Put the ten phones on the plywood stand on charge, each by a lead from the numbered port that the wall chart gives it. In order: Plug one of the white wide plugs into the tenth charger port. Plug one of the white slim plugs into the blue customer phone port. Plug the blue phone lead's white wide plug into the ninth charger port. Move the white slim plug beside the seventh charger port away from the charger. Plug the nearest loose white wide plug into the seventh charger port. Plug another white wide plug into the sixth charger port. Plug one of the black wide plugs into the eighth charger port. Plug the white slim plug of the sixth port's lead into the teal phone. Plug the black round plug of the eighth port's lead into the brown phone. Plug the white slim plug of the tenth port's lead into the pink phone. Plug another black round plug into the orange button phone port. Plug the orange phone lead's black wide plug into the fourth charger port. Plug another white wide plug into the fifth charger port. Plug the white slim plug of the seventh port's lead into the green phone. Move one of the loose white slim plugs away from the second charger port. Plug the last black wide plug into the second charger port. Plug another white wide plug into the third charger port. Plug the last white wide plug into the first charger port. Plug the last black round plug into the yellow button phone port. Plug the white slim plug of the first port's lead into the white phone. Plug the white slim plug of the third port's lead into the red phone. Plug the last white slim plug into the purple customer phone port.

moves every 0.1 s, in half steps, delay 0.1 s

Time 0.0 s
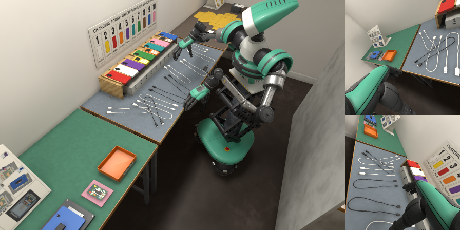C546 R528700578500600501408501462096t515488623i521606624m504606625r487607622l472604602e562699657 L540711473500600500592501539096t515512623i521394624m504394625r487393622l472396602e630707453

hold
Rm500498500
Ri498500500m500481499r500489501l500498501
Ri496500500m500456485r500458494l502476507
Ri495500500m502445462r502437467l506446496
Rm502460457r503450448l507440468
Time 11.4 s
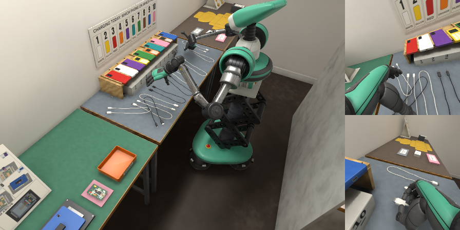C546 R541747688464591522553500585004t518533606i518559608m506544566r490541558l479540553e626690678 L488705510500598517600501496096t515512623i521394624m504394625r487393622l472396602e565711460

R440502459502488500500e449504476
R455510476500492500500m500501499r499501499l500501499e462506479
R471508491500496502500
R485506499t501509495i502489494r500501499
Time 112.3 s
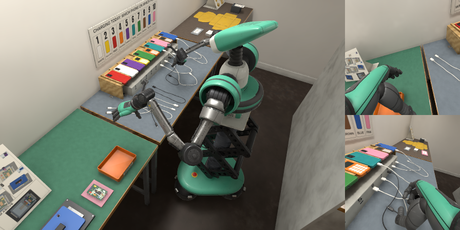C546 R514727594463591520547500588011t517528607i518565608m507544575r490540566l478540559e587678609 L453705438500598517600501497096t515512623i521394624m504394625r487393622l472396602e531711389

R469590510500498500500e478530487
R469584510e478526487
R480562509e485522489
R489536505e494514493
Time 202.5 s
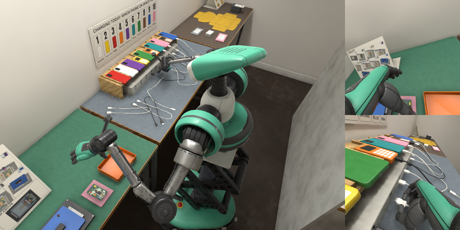C546 R488749603462591520547500589004t519533607i518559608m506545563r490543556l478542551e574682552 L423706377500598517600501498096t515512623i521394624m504394625r487393622l472396602e501711328

hold
R496496501503494497500
R492494502505488495500
R489496505503490495500
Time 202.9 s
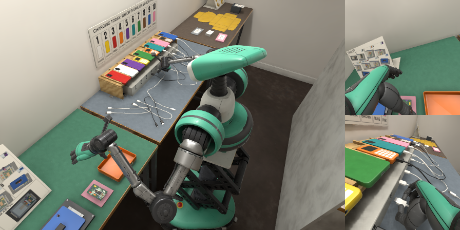C546 R487749603463591520544498590004t519533607i518559608m506545563r490543556l478542551e574682552 L423706377500598517600501498096t515512623i521394624m504394625r487393622l472396602e501711328

R489498505
R491500504e487494499
R493500504
R497502503
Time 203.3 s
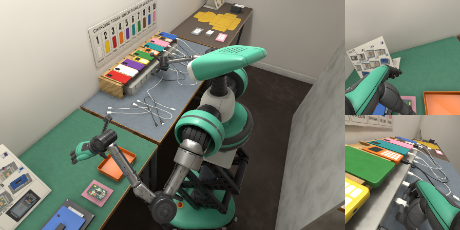C546 R486749604464591519541497591004t519533607i518559608m506545563r490543556l478542551e572682552 L423705377500598517600501498096t515512623i521394624m504394625r487393622l472396602e501711328

R499502502
R497500503500502500500
R494500501500506500500t500508496i502490494
R490500500500508500500t500509495i502489493
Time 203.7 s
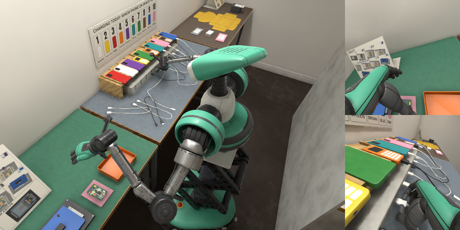C546 R485749605464591520542497591004t518533606i518559608m506545563r490543556l478542551e571682552 L423705377500598517600501497096t515512623i521394624m504394625r487393622l472396602e501711328

R490500500500510500500t501511494i503487492
R492498502t501513493i503485491
Rt502514493i503484490
R492500500t503516492i501482488
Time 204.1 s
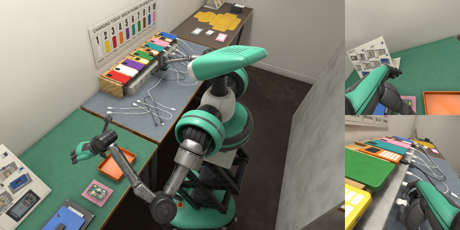C546 R485749605466591522547497588004t517533606i521560608m506545563r490543556l478542551e568682551 L423705377500598517600501497096t515512623i521394624m504394625r487393622l472396602e501711328

hold
hold
R492500502497504495500
R490498502496506493500
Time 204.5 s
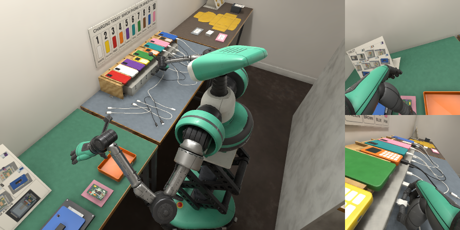C546 R484749605466591522547497588004t516533606i519560608m506545563r490543556l478542551e568682551 L423705377500598517600501497096t515512623i521394624m504394625r487393622l472396602e501711328

R490500500504506509500
R489504499512506524500
R488502501504504509500
R486496503495502489500
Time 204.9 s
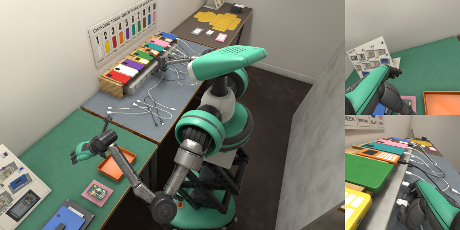C546 R484749605461588527552497585004t516533606i519560608m506545563r490543556l478542551e568683551 L423705377500598517600501497096t515512623i521394624m504394625r487393622l472396602e501711328

R486496503502500501500
R486502501512498524500
R486504503508498517500
R486500503498500500500
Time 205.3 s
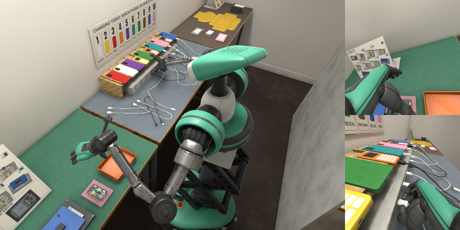C546 R483749606457585530552497585004t515533606i519560608m506545563r490543556l478542551e568684551 L423705377500598517600501497096t515512623i521394624m504394625r487393622l472396602e501711328

R486498501497500497500
R488500503500498500500
R488500503502498501500
hold
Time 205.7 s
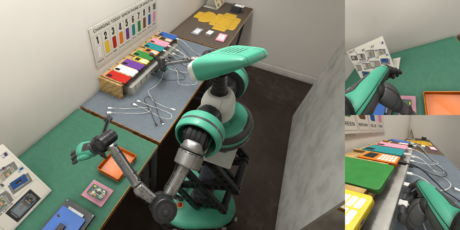C546 R482749606458586529552497585004t515533606i519560608m506545563r490543556l478542551e568684551 L423705377500598517600501497096t515512623i521394624m504394625r487393622l472396602e501711328

hold
R492500502t505512494i503486491
R494500501t502504498i501495497
R498500500t500499500i501500500
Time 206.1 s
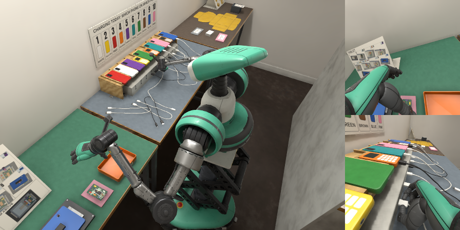C546 R482749606458586530552496585004t515533606i518560608m506545563r490543556l478542551e568684551 L423705377500598517600501498096t515512623i521394624m504394625r487393622l472396602e501711328

R502500500t500498500i500501500
Rt500497500i500502500
R502498500t500497500i500503500
R503492497t500496500i500504500
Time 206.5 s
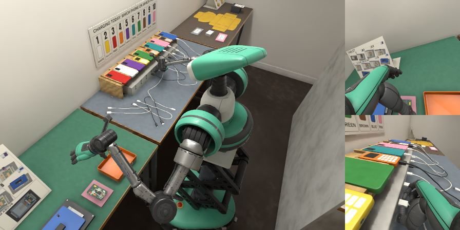C546 R482749606458586529552496585008t515531606i518562608m506545563r490543556l478542551e568684551 L423706377500598517600500498096t515512623i521394624m504394625r487393622l472396602e501711328

R507484496t501498500i500504500m500499503r500499502l500499501e507486504
R516472498i499502500m500499506r501497503l500500503
R525456502t501500501r500498506l500499503
R537438509498500499500t501500501m500500506r500499504l501498506
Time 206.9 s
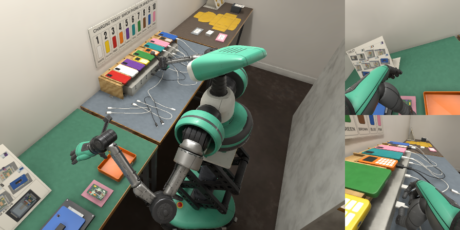C546 R485744606458586529552496585012t516528606i518566608m506544567r490541558l478541553e571682552 L423706377500598517600500498096t515512623i521394624m504394625r487393622l472396602e501711328

R549424517497498497500t501500500m500500505r500500503
R559414522m500499505r500500502l500500503
R567414522497498497500r500500502l500500502
R580426521r500500502
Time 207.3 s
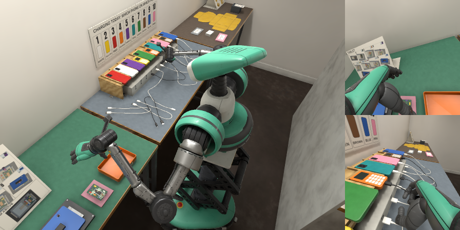C546 R496728609459587528551497586011t517528606i517566608m506543573r490540563l478540558e583676553 L423705377500598517600500497096t515512623i521394624m504394625r487393622l472396602e501711328

R591446519497500497500r500500502
R606474513495502497500r500500502
R613496509495504497500
R602520504495504497500r500500501
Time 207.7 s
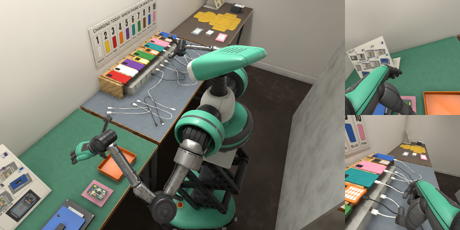C546 R517718612461588526552498586011t517528606i517566608m506543574r490540565l478539559e601672551 L423706377500598517600500497096t515512623i521394624m504394625r487393622l472396602e501711328

R582538498495504497500
R562558493497504497500
R549570490497504497500
R543574489498504499500e519504493
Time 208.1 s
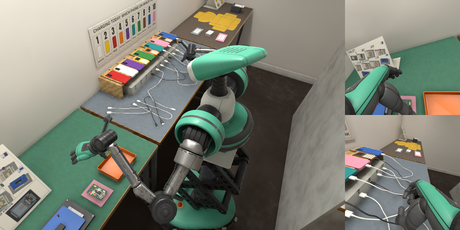C546 R533726612463589525554499584011t517528606i517566608m506543574r490540566l478539559e615670546 L423705377500598517600501498096t515512623i521394624m504394625r487393622l472396602e501711328

R543574489498504499500e517506494
R540572488498504499500e511504495
R538566488498504499500e507502496
R531552490
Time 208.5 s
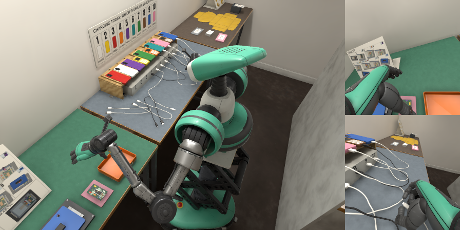C546 R542742609465590524556500583011t517528606i517566608m506543574r490540566l478539559e618671544 L423705377500598517600501498096t515512623i521394624m504394625r487393622l472396602e501711328

R521534495500502500500
R510514498500502500500
hold
hold
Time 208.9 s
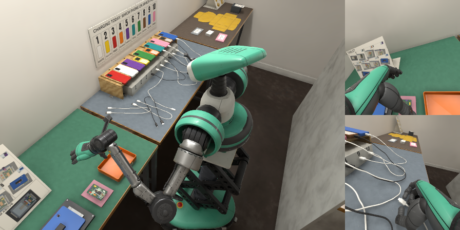C546 R547750608465591525558500582011t517528606i517566608m506543574r490540566l478539559e619671543 L423705377500598517600501498096t515512623i521394624m504394625r487393622l472396602e501711328

hold
R503502503t500501500i500498499
R506508507t501504499i501496498m500500498r500500498l501500499
R510514508t500501500i500498499m500501500r500500501l501500500
R513518509500502500500i500500501r500500501
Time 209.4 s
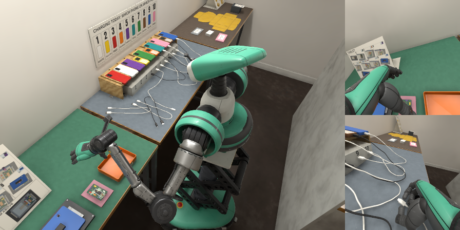C546 R548751609466591525558500582008t517530606i518563607m506543573r490540565l479539559e619671543 L423705377500598517600501498096t515512623i521394624m504394625r487393622l472396602e501711328

R513520509t500499501r500500501
R508522508i500501500m500500501
R505520503
R502516500
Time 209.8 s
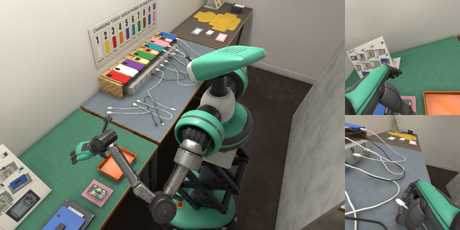C546 R550756611466591525559500581009t517530607i518564608m506544574r490540566l479539559e618672544 L423705377500598517600501498096t515512623i521394624m504394625r487393622l472396602e501711328

R502512500
R500508500
hold
hold
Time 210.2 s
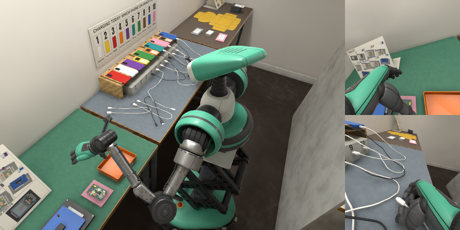C546 R550758610466590525559500581009t518530606i518565607m506544574r490540566l479539559e617672545 L423706377500598517600501498096t515512623i521394624m504394625r487393622l472396602e501711328

hold
R500500502t500505500i501496500
R502496501
Ri500496500
R500498500i500496500
R500502500t500499499i500498499
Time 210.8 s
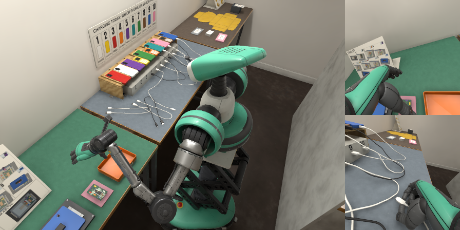C546 R550758611466591525559500581003t518534606i518561608m506544574r490540566l479539559e617672544 L423706377500598517600500497096t515512623i521394624m504394625r487393622l472396602e501711328

R500504500t501506496i502492496m500500497r500500498l500500498
R500506500t502513492i503487492r500500497
R500506498t502515492i503486492m500500497r500500497l500500497
R503498497t502516492i501485491m500500497r500500497
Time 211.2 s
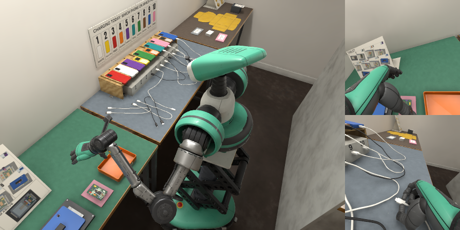C546 R550758611466591525559500581001t518535605i521559607m506544572r490540564l479540558e617672545 L423705377500598517600501498096t515512623i521394624m504394625r487393622l472396602e501711328

R505488495i501484491m500500497r500500497l501501498
R502476493m500500497r500500497l501501498
R496464491m500500497r500500497l500501498
R481452480500498500500
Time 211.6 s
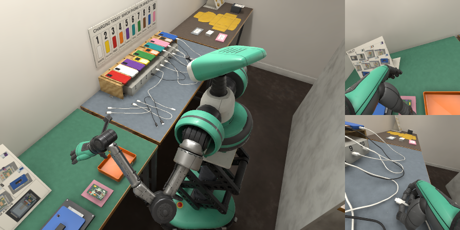C546 R551756610466591525559500581001t518535606i519559608m506544568r490540561l479540555e618671544 L423706377500599517600500497096t515512623i521394624m504394625r487393622l472396602e501711328

R464442470500494500500m500500497r500501497l500500498
R444438458500494500500
R430440451500492500500m500500497l500501498
R419444446500492500500
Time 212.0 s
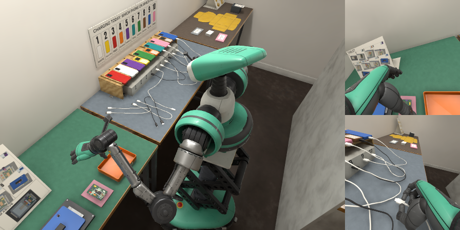C546 R543744603465591524556500583001t518535606i519558608m506544565r490541558l479541553e620670543 L423705377500598517600501498096t515512623i521394624m504394625r487393622l472396602e501711328

R413448448500492500500m500501499r499501499
R406454462500490500500
R401460483500490500500
R395470510500492500500i503484489r500502499
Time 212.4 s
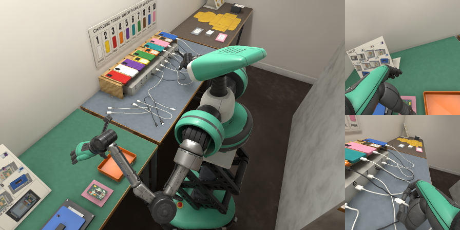C546 R525733593464590522551499586002t518535606i519558608m506545563r490541556l478542551e611672547 L423705377500598517600501498096t515512623i521394624m504394625r487393622l472396602e501711328

R392476529500492500500e403508526
R395482534500492502500e408502519
R405484534500492502500
R423496531
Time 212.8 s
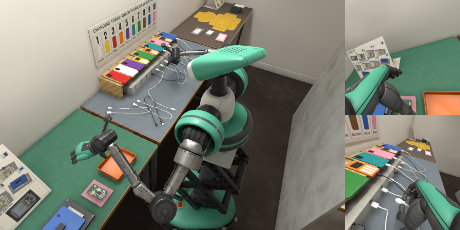C546 R502727597462591519545500589002t518535606i518558608m506545563r490543556l478542551e592674553 L423705377500599517600501498096t515512623i521394624m504394625r487393622l472396602e501711328

R440502531
R451508529502498501500
R459510527
R468508520
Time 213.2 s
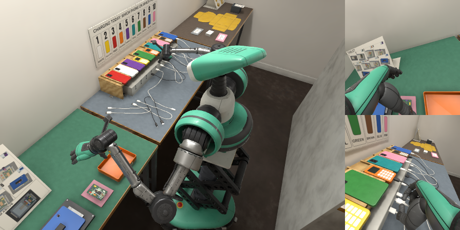C546 R487727604462591518543500590002t518535606i518558608m506545563r490543556l478542551e578675553 L423706377500599517600501498096t515512623i521394624m504394625r487393622l472396602e501711328

R479504514
R489502507
hold
hold
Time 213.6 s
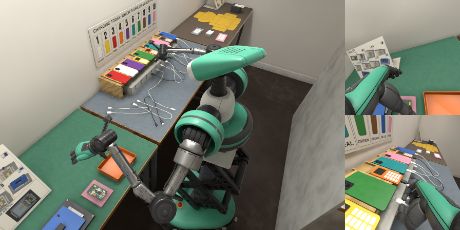C546 R482729607461590518543500590002t518535606i518558608m506545563r490543556l478542551e572676553 L423706377500598517600501498096t515512623i521394624m504394625r487393622l472396602e501711328

hold
R497498503500496498500
R491498506501492496500
R489498507
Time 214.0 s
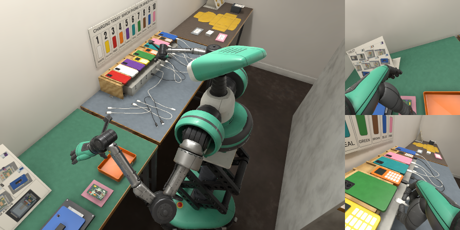C546 R481729607462591517541500591002t518535606i518558608m506545563r490543556l478542551e571676553 L423705377500598517600501498096t515512623i521394624m504394625r487393622l472396602e501711328

R491500504
hold
R496500501
R494500501500502500500
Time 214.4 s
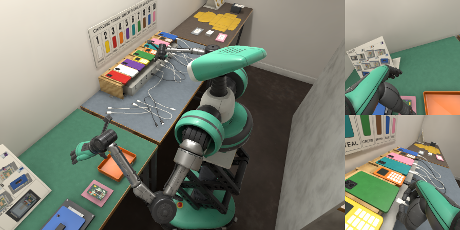C546 R480729608462591517539499592002t518535606i518558608m506545563r490543556l478542551e570676552 L423706377500598517600501497096t515512623i521394624m504394625r487393622l472396602e501711328

R492498502500504500500
R490498502500506502500
R488500503500508502500
hold
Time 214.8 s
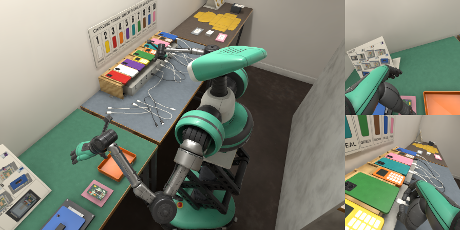C546 R480728608463591519543499590002t517535606i518559608m506545563r490543556l478542551e568677552 L423705377500598517600501497096t515512623i521394624m504394625r487393622l472396602e501711328

R490500502
hold
hold
hold
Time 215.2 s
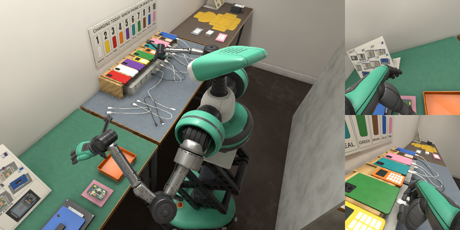C546 R479728609463591520544499590002t517535606i518558608m506545563r490543556l478542551e567677552 L423705377500598517600501497096t515512623i521394624m504394625r487393622l472396602e501711328

R496500501
R498500500500496500500
R503502497500494498500e511492501
R507500496498494499500
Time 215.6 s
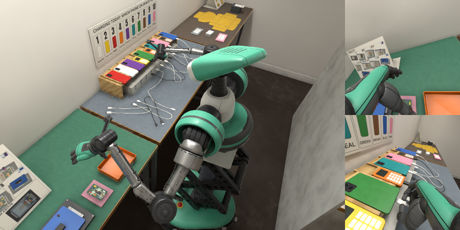C546 R479728608463591519543499590002t517535606i518558608m506545563r490543556l478542551e568677552 L423705377500598517600501498096t515512623i521394624m504394625r487393622l472396602e501711328

R512500497498494500500
R510500498
R504498499500498500500
hold
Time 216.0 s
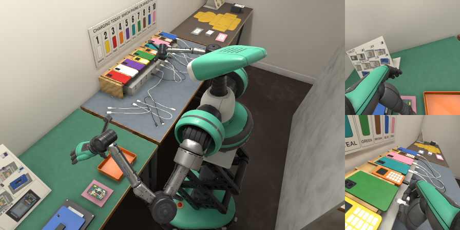C546 R481728608462591517540499592002t518535606i518558608m506545563r490543556l478542551e571676552 L423706377500598517600500498096t515512623i521394624m504394625r487393622l472396602e501711328

hold
R496498501502500501500
R494496501504500501500
R492498502
R494498501
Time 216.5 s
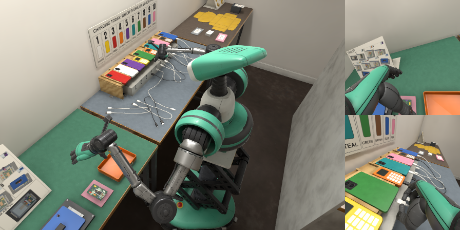C546 R480728608461590518539498592002t518535606i518558608m506545563r490543556l478542551e570676552 L423706377500598517600500498096t515512623i521394624m504394625r487393622l472396602e501711328

R496500501
R498502500
R499502502
R499502502
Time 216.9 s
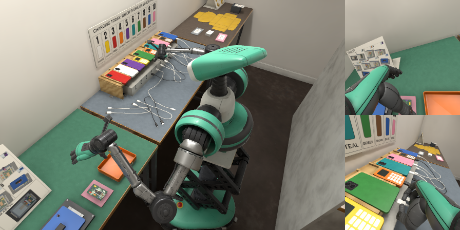C546 R480728608462590519540498592002t518535606i518558608m506545563r490543556l478542551e570676552 L423705377500598517600501497096t515512623i521394624m504394625r487393622l472396602e501711328

hold
R498504500
R498502500
R496498501
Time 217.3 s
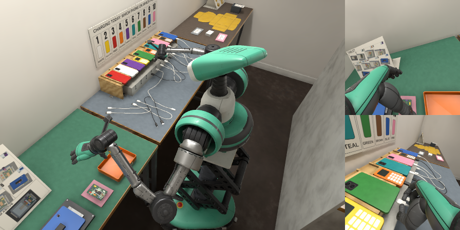C546 R480729609461590519540498592002t518535606i518558608m506545563r490543556l478542551e569676552 L423705377500598517600501497096t515512623i521394624m504394625r487393622l472396602e501711328

R494498501500502500500
R494498501500506502500
R490500502500508502500
R488500503500508500500
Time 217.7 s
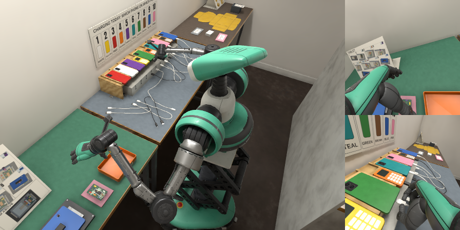C546 R479728609462590519541498591002t517535606i518558608m506545563r490543556l478542551e569676552 L423705377500598517600501497096t515512623i521394624m504394625r487393622l472396602e501711328

hold
R490498500500502500500
hold
hold
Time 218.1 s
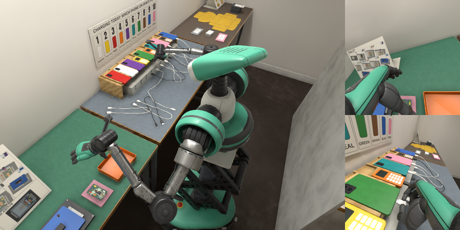C546 R479728609463590521545498589002t516535606i518559608m506545563r490543556l478542551e567676552 L423705377500598517600501497096t515512623i521394624m504394625r487393622l472396602e501711328

R488498503495502489500
R486496503491506482500
R486498501500508498500
R487502499507508513500t506515492i504484488
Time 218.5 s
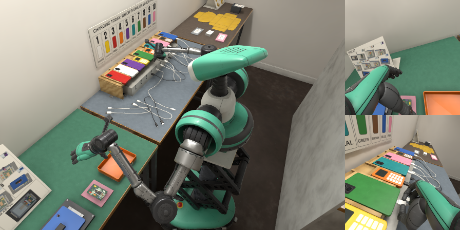C546 R479728609469593519547498588002t515535606i518559608m506545563r490543556l478542551e562676550 L423705377500598517600501498096t515512623i521394624m504394625r487393622l472396602e501711328

R488502503500504498500
R486498503488500478500
R486498503494500491500
R488502501505500511500
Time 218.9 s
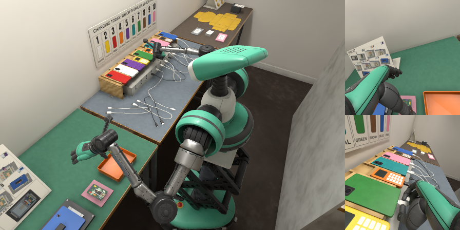C546 R478728609473594519550497586002t515534606i518558607m506545563r490543556l478542551e558676549 L423705377500598517600501498096t515512623i521394624m504394625r487393622l472396602e501711328

R490502502503500505500e500496500
R489500505496498491500e471490491
R488498503495498489500
R488500503497500495500
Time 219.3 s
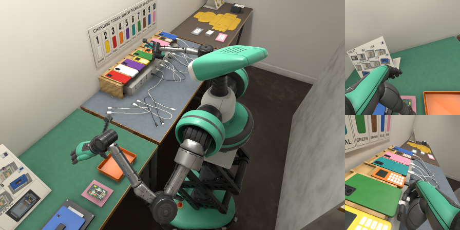C546 R477728610472594519550497586002t516534606i518558607m506545563r490543556l478542551e557675549 L423705377500598517600501498096t515512623i521394624m504394625r487393622l472396602e501711328

hold
Rt504517491i503485490
hold
Rt503513493i502488492
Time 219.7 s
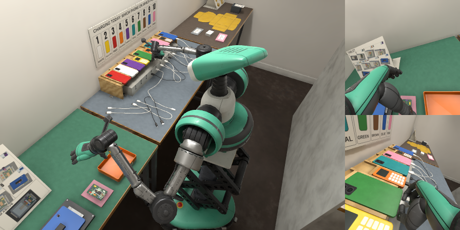C546 R477728610475595518550497586002t517534606i518558607m506545563r490543556l478542551e555675548 L423705377500598517600501498096t515512623i521394624m504394625r487393622l472396602e501711328

R496500501t501505498i500495498
R498500500t500499500i497501500
Rt499498499i495502500
R500502500t500497500i499502500
